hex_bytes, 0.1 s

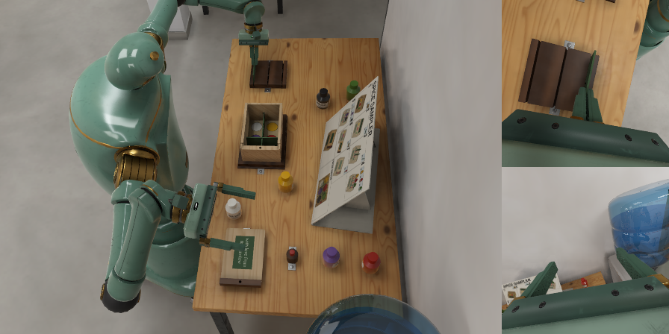R -87 929 485, 97 17 -17, -19 9 -98, 110. L -94 1354 1403, -4 93 -38, -100 -1 8, 2. Base. Camera 2264, -7 83 56, 100 8 0

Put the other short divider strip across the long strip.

80080080080080080000087C7F7717849804748FFF800800800
